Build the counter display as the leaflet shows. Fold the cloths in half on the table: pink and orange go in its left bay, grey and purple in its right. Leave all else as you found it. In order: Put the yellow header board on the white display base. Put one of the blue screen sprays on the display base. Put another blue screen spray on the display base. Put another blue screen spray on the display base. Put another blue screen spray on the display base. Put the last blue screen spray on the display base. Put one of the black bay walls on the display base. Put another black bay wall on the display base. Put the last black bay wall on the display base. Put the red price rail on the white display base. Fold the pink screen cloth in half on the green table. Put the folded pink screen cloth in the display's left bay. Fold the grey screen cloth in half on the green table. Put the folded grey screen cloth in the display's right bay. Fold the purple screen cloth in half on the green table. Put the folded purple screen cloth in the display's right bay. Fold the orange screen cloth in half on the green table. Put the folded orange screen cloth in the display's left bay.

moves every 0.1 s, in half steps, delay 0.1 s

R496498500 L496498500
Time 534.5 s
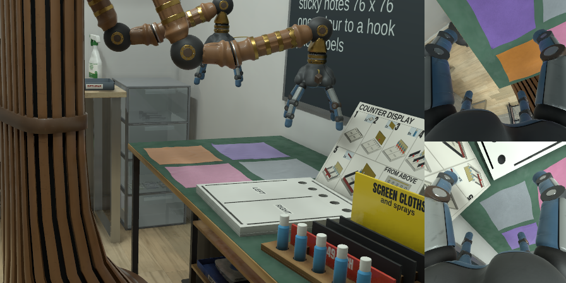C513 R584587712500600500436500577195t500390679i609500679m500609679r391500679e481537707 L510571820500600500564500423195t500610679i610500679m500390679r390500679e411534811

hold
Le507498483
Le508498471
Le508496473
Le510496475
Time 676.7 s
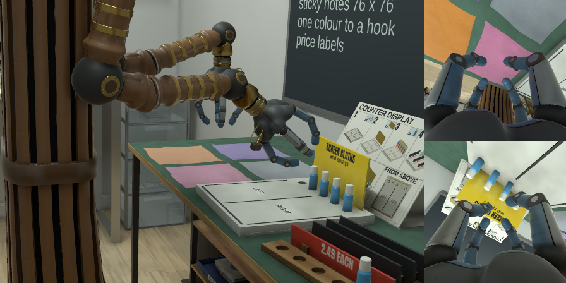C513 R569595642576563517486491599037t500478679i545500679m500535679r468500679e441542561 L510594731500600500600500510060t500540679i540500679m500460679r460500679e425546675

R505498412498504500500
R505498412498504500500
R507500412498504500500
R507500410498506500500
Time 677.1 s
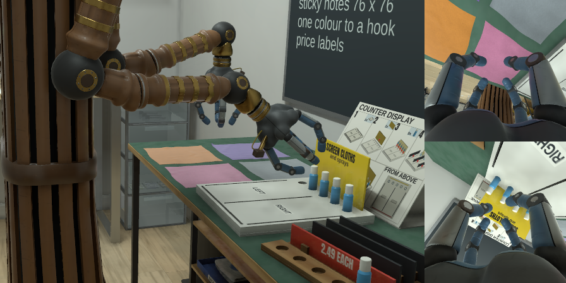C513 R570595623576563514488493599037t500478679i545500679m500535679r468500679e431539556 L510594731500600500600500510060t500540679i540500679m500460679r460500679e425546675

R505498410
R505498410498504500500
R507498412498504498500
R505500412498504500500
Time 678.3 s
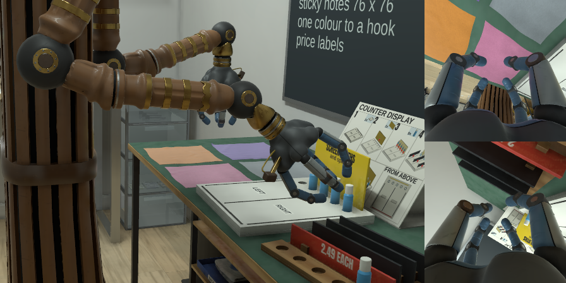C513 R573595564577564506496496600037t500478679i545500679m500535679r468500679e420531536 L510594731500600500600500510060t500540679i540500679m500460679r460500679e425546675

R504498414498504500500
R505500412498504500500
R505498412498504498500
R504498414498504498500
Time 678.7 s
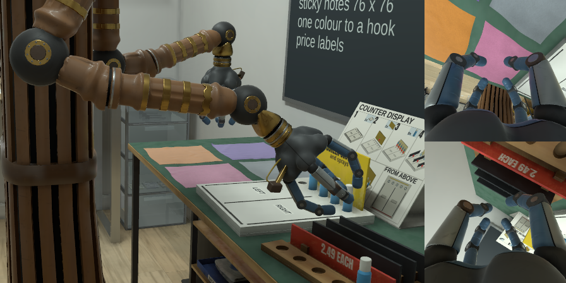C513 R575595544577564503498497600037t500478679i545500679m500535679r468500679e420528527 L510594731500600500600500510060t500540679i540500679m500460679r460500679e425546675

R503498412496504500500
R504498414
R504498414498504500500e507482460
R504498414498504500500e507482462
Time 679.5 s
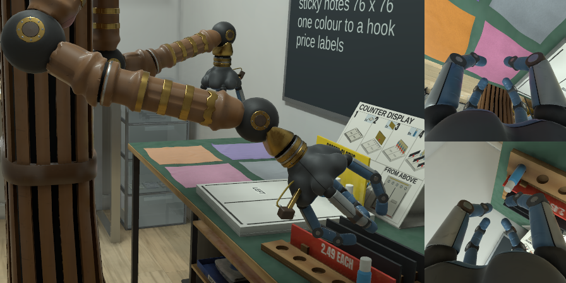C513 R577597507577564498503499600037t500478679i545500679m500535679r468500679e423520507 L510594731500600500600500510060t500540679i540500679m500460679r460500679e425546675

R499542492
R498540500
R496532502
R496522502
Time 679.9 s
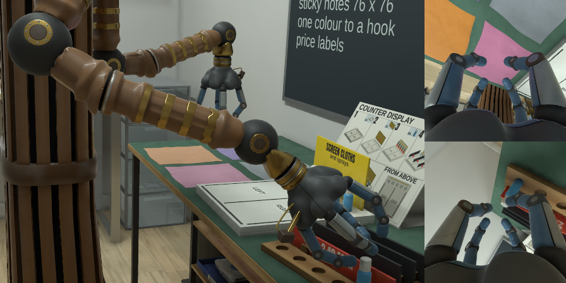C513 R577606505577564498503500600037t500478679i545500679m500535679r468500679e427521506 L510594731500600500600500510060t500540679i540500679m500460679r460500679e425546675

R498510502
hold
hold
hold
hold
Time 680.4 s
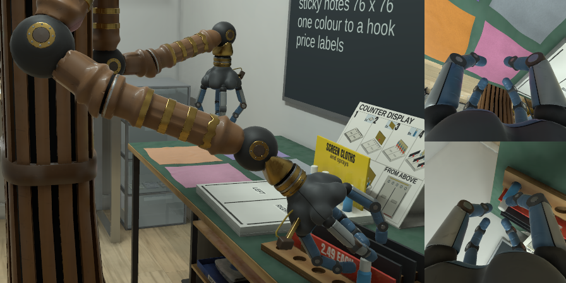C513 R577608505577564498503500600037t500478679i545500679m500535679r468500679e428522507 L510594731500600500600500510060t500540679i540500679m500460679r460500679e425546675

R496498504
hold
hold
hold
R498502502
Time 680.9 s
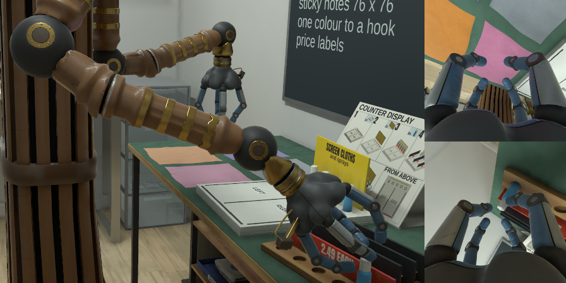C513 R577609505577564498503500600037t500478679i545500679m500535679r468500679e427522508 L510594731500600500600500510060t500540679i540500679m500460679r460500679e425546675

R498508502
R498514502
R496518500
R496520500
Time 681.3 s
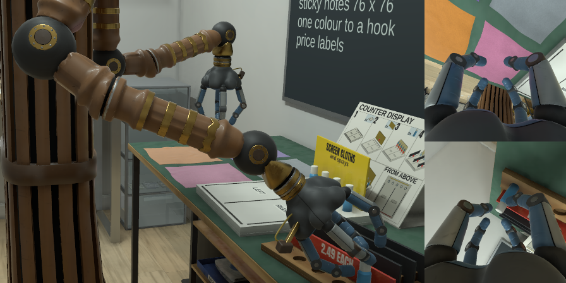C513 R577611505577564498503500600037t500478679i545500679m500535679r468500679e428522508 L510594731500600500600500510060t500540679i540500679m500460679r460500679e425546675

R496520502
R498516502
R498510502
hold
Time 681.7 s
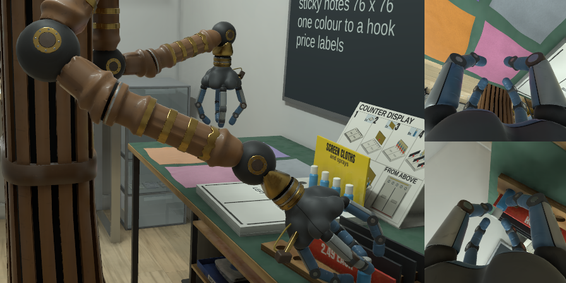C513 R577616506577564498503500600037t500478679i545500679m500535679r468500679e429523509 L510594731500600500600500510060t500540679i540500679m500460679r460500679e425546675

hold
hold
Rt500504500m500497500
hold
Rt500504500
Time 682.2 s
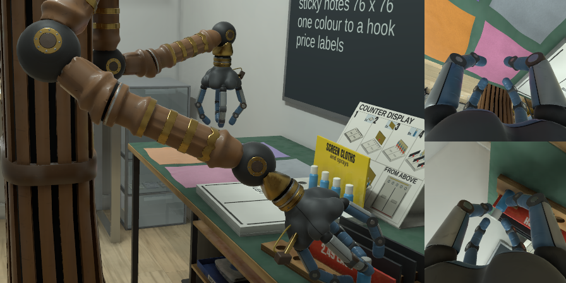C513 R577616506577564498503500600036t500478679i545500679m500535679r468500679e430524509 L510594731500600500600500510060t500540679i540500679m500460679r460500679e425546675

Rt500504500m500497500
Rt500504499m500497500
Rt500504499
Rt500504499m500497500
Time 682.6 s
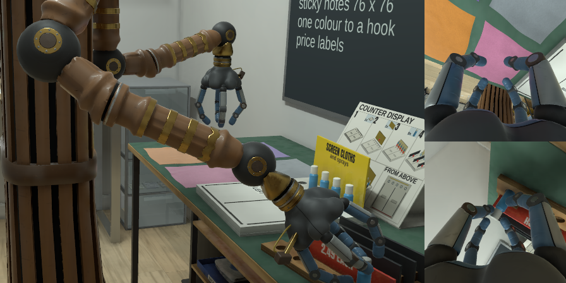C513 R577616506577564498503500600027t500484679i545500679m500531679r468500679e430524509 L510594731500600500600500510060t500540679i540500679m500460679r460500679e425546675

Rt500504499m500497500
Rt500504499m500497500
Rt500504499m500497500
Rt500504499m500497500
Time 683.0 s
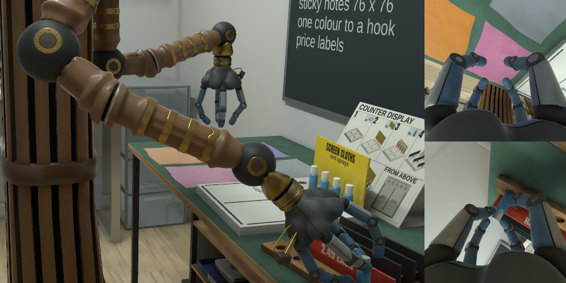C513 R577616506577564498503500600019t500489678i545500679m500528679r468500679e430524509 L510594731500600500600500510060t500540679i540500679m500460679r460500679e425546675

Rt500505499m500497500
Rm500497500
Rt500505498m500497500
R498496500t500504499m501497500
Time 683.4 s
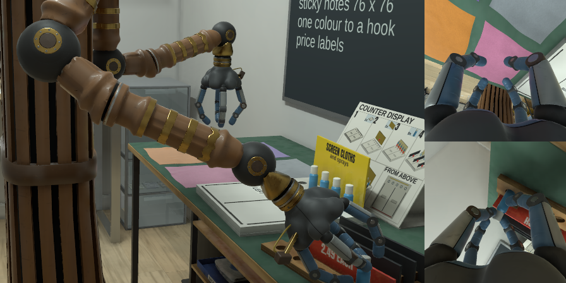C513 R577616506577564498503500600017t500492678i545500679m500529680r468500679e430524509 L510594731500600500600500510060t500540679i540500679m500460679r460500679e425546675

R498494500t500502500
R498490500t500499501m502497500
R498484502
R498478502
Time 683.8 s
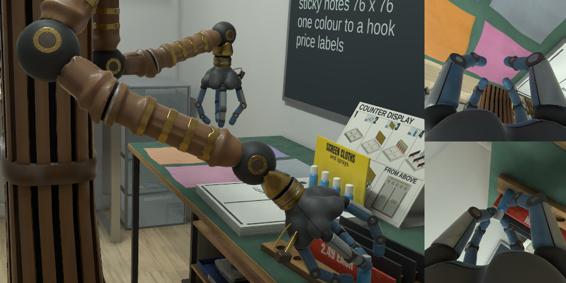C513 R577615505577564498503500600017t500492679i545500679m501530682r468500679e429523509 L510594731500600500600500510060t500540679i540500679m500460679r460500679e425546675

R498470502t500498499
R496462500e486494501
R496452500t500498499e482492499
R498444502t500499500m500498500e483488493
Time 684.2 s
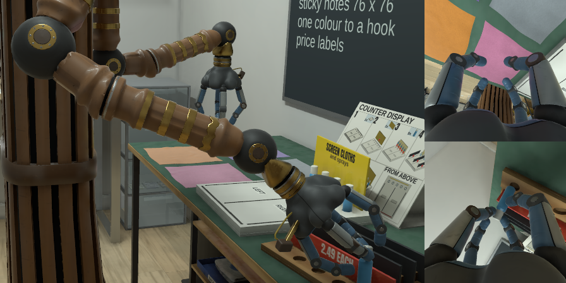C513 R577609506577564498504500600019t500489678i545500679m501528682r468500679e427522508 L510594731500600500600500510060t500540679i540500679m500460679r460500679e425546675

R497444512t500502500e484488495
R496448524t500503500
R493464542t500501500
R490482557500498500500
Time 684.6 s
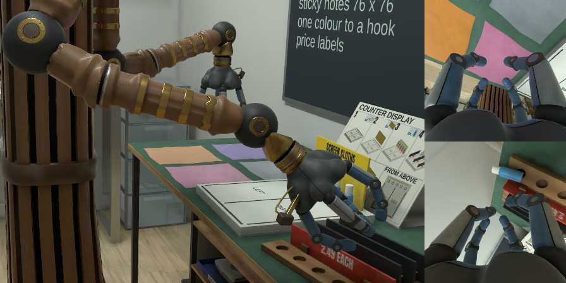C513 R576597508577564498503500600016t500490678i545500679m501526682r468500679e423520508 L510594730500600500600500510060t500540679i540500679m500460679r460500679e425546675

R491492570502496498500
R490498573
R488502575502498500500
R488502575502496500500
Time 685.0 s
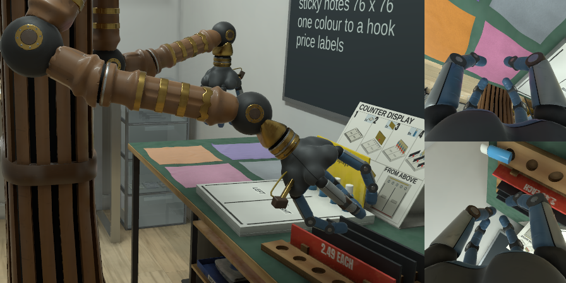C513 R575595522577564499502499600016t500490678i545500679m501526682r468500679e420523516 L510594731500600500600500510060t500540679i540500679m500460679r460500679e425546675

R490500575
R488502575
R488500575502496500500e491514543
R488500575e493512538
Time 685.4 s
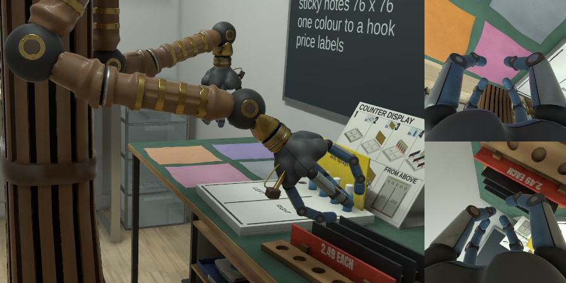C513 R573596539577564501500498600016t500490678i545500679m501526682r468500679e418526526 L510594731500600500600500510060t500540679i540500679m500460679r460500679e425546675

R488502575e495510536
R488500575502496500500e495508534
R488500573e497508534
R488502573502498500500
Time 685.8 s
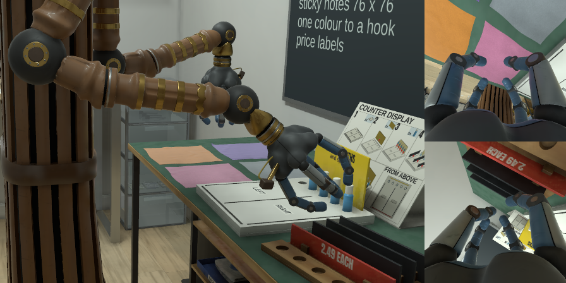C513 R571596556577564503498497600016t500490678i545500679m501526682r468500679e417529535 L510594731500600500600500510060t500540679i540500679m500460679r460500679e425546675

R490500575502496500500
R488500575
R488502575502498500500
R488502573502498498500
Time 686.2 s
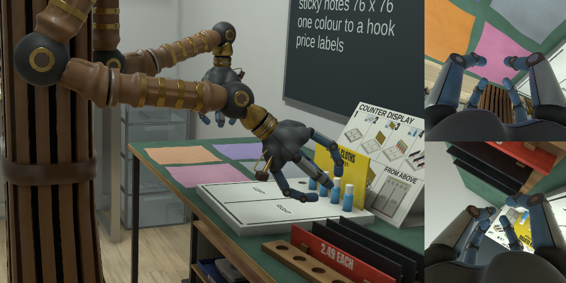C513 R569596573577564505496497600016t500490678i545500679m501526682r468500679e417531542 L510594731500600500600500510060t500540679i540500679m500460679r460500679e425546675

R488500573502496498500
R488500573502496500500
R488502573502496500500
R490502573e506508533
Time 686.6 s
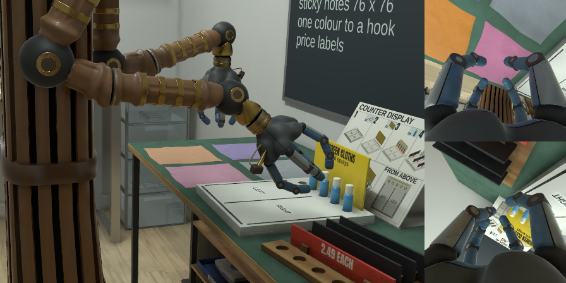C513 R568597590577563508494496600016t500490678i545500679m501526682r468500679e418532549 L510594731500600500600500510060t500540679i540500679m500460679r460500679e425546675

R490502573502498500500e512510525
R488500573502496500500e522512504
R488502575502496500500e524512502
R490502573502496500500e530514500
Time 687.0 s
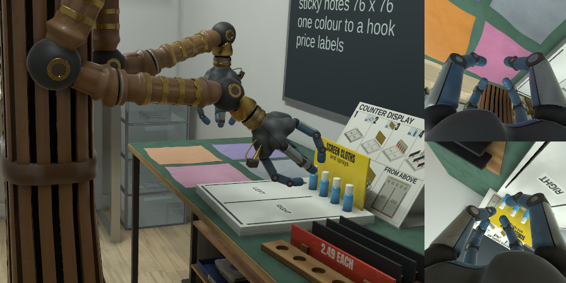C513 R566597607577563510492495600016t500490678i545500679m501526682r468500679e420534553 L510594731500600500600500510060t500540679i540500679m500460679r460500679e425546675

R489500571e536514497
R488500573502498500500
R488502573502496500500
R488502573502496500500
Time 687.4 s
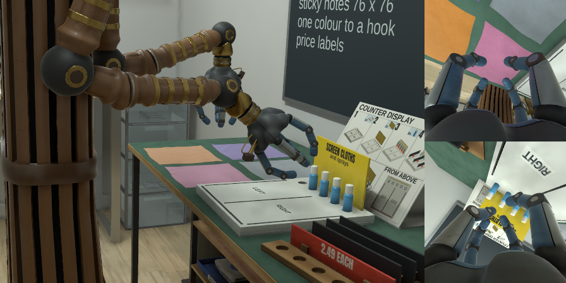C513 R564598624577563512490494599016t500490678i545500679m501526682r468500679e427537554 L510594731500600500600500510060t500540679i540500679m500460679r460500679e425546675

R488500573502496500500
R490500573
R490502573502496500500
R488502573
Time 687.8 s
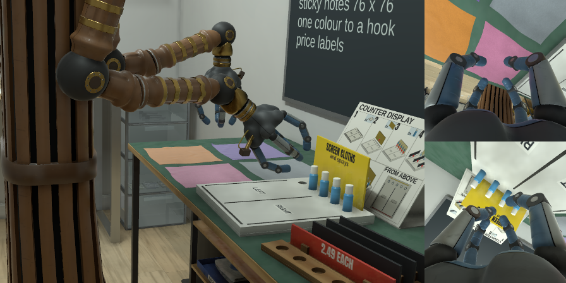C513 R562598641577563514488493599016t500490678i545500679m501526682r468500679e435540559 L510594731500600500600500510060t500540679i540500679m500460679r460500679e425546675

R488500573502496500500
R489500571
R489502571504496502500
R493502572
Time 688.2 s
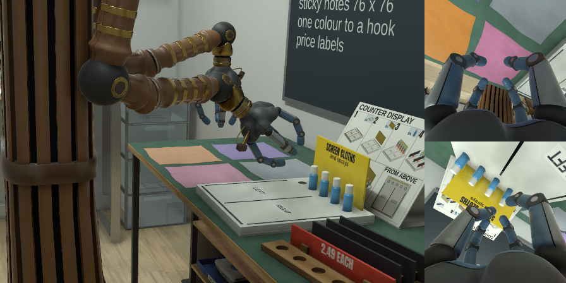C513 R560599658577562516486492599016t500490678i545500679m501526682r468500679e445543563 L510594731500600500600500510060t500540679i540500679m500460679r460500679e425546675

R501502568
R513506561502498500500
R532512551
R547514540
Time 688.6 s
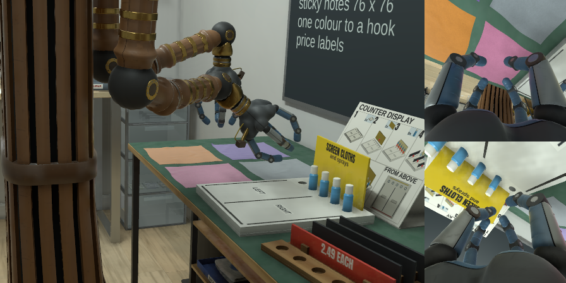C513 R561600673576562518485491598016t500490678i545500679m501526682r468500679e461545568 L510594731500600500600500510060t500540679i540500679m500460679r460500679e425546675

R550514532
R544516525
R529520514
R514522505
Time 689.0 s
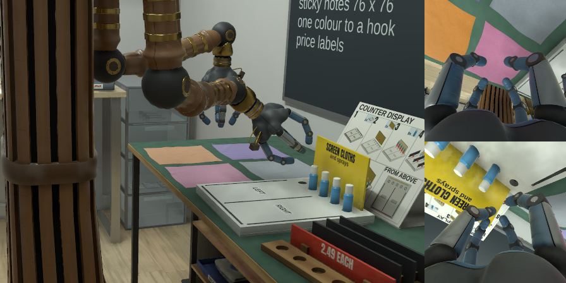C513 R572604681576562518485491598016t500490678i545500679m501526682r468500679e478545574 L510594731500600500600500510060t500540679i540500679m500460679r460500679e425546675

R504520500500498500500
R500516498
R498510498
hold
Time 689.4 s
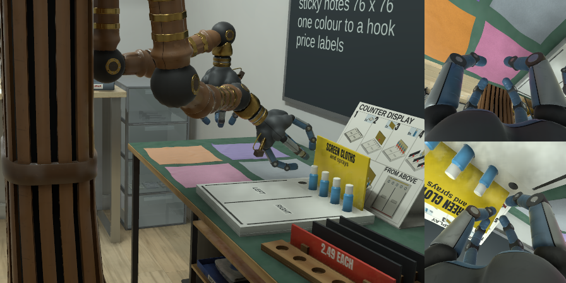C513 R574609682576562518484491598016t500490678i545500679m501526682r468500679e481544575 L510594731500600500600500510060t500540679i540500679m500460679r460500679e424546675

hold
hold
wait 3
R500498496
R500498494
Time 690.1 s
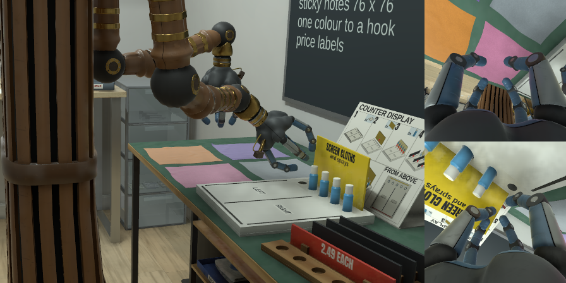C513 R574609682576562518484491598016t500490678i545500679m501526682r468500679e481544575 L510594731500600500600500510060t500540679i540500679m500460679r460500679e425546675

hold
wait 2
Rt500496500m499503500
hold
Rm499503500
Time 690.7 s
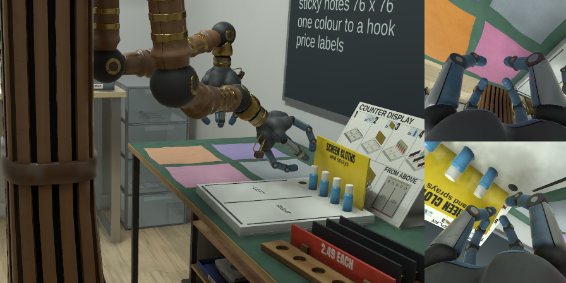C513 R574609682576562518484491598018t500489678i545500679m501527682r468500679e481544575 L510594731500600500600500510060t500540679i540500679m500460679r460500679e425546675

Rt500496500m499503500
Rm499503500
Rt500496500m500503500
Rt500496499m500503499
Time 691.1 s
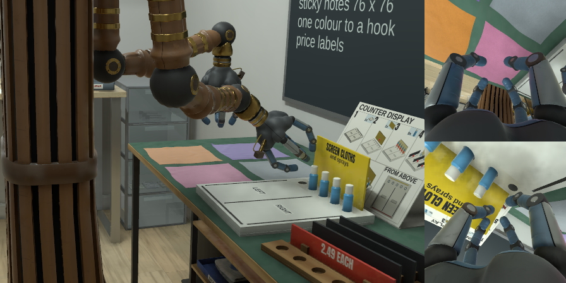C513 R574609682576562518484491598027t500484678i545500679m500530682r468500679e481544575 L510594731500600500600500510060t500540679i540500679m500460679r460500679e425546675

Rm500503499
Rt500496499
Rt500496499
Rt500496500m500500499
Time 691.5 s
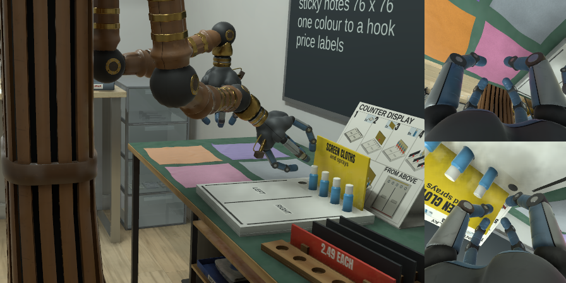C513 R574609682576562518484491598034t500480677i545500679m500534681r468500679e481544575 L510594731500600500600500510060t500540679i540500679m500460679r460500679e425546675

Rt500494501
R498498498t500493502
R492494495t500493502m500499499
R484488493
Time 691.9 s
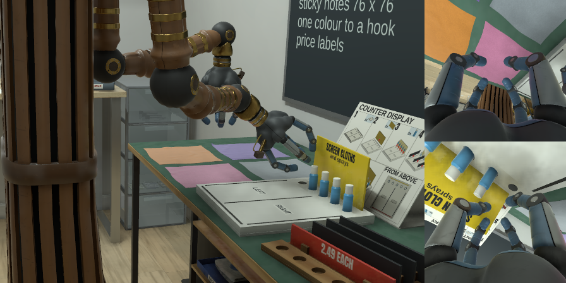C513 R574609682576562518484491598041t500472678i545500679m500533680r468500679e481544575 L510594731500600500600500510060t500540679i540500679m500460679r460500679e425546675

R475480488
R467474483t500499500
R459468481500500500500
R453464478
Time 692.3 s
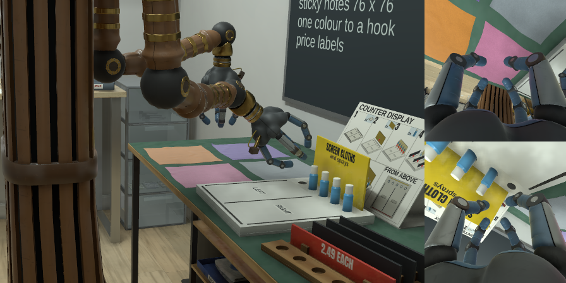C513 R569605680576562519484490598044t500468679i545500679m500532679r468500679e474545572 L510594731500600500600500510060t500540679i540500679m500460679r460500679e425546675

R456464467
R463468453500502500500
R479478436500502502500
R496488421498504502500e419490478
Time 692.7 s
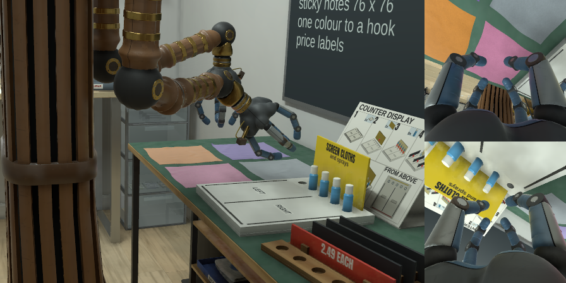C513 R560598673575563519484490598044t500468679i545500679m500532679r468500679e459545567 L510594731500600500600500510060t500540679i540500679m500460679r460500679e425546675

R504494414498504502500
R509496412498504502500
R509498412498504504500
R509498412498504504500
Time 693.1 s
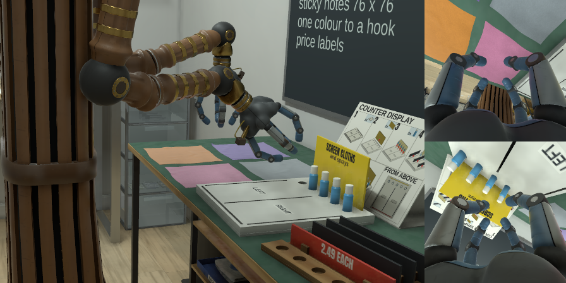C513 R560596655574565517486491599044t500468679i545500679m500532679r468500679e443542563 L510594731500600500600500510060t500540679i540500679m500460679r460500679e425546675

R509496412498504502500e464490473
R509496412498504502500
R509498412498504504500
R509498412498504504500
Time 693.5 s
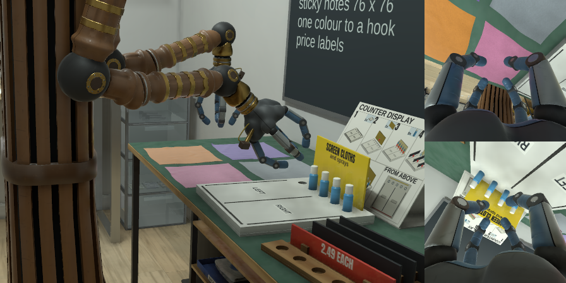C513 R561596636572568514488492599044t500468679i545500679m500532679r468500679e433540557 L510594731500600500600500510060t500540679i540500679m500460679r460500679e425546675

R508496414498504504500
R508496414498504504500
R509496412498504504500
R509496412498504504500
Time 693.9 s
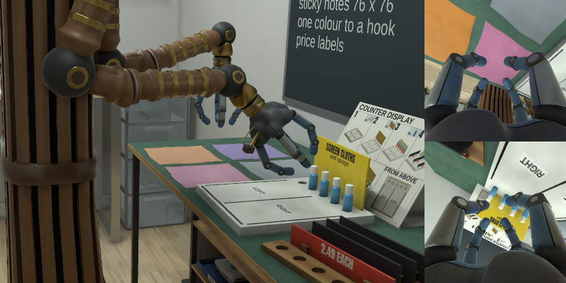C513 R563595617570570512491493599044t500468679i545500679m500532679r468500679e427537552 L510594731500600500600500510060t500540679i540500679m500460679r460500679e425546675

R509498412498504504500
R509498412498504504500
R508496414498504504500
R506498414498504504500
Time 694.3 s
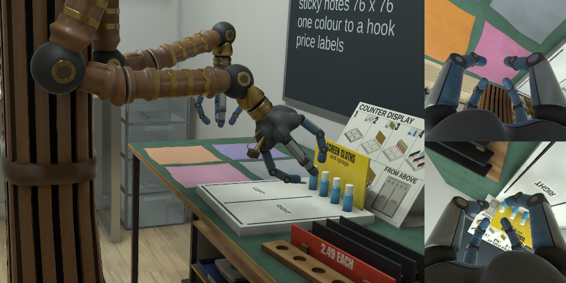C513 R565595598568573509493494600044t500468679i545500679m500532679r468500679e423535547 L510594731500600500600500510060t500540679i540500679m500460679r460500679e425546675

R508498414498504504500e491492485
R509496412498504504500e493494487
R507496412498504504500
R506496414498502504500
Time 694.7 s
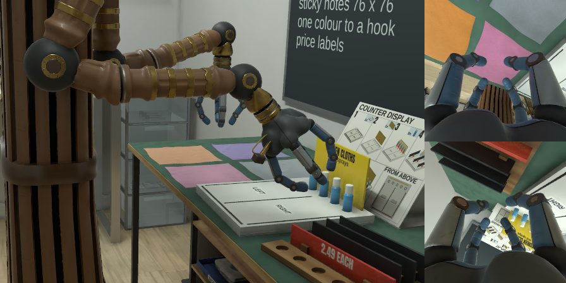C513 R567595578566575506496495600044t500468679i545500679m500532679r468500679e421533543 L510594731500600500600500510060t500540679i540500679m500460679r460500679e425546675

R508496414498502504500
R508496414498504504500
R508498414498504504500
R508498414498504504500
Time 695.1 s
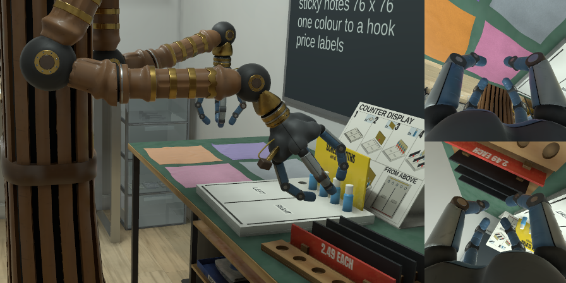C513 R568594559563577504498496600044t500468679i545500679m500532679r468500679e421532538 L510594731500600500600500510060t500540679i540500679m500460679r460500679e425546675

R506496414498504504500e509500491
R506496414496502504500e511502491
R508496414496504504500
R508496416498504504500
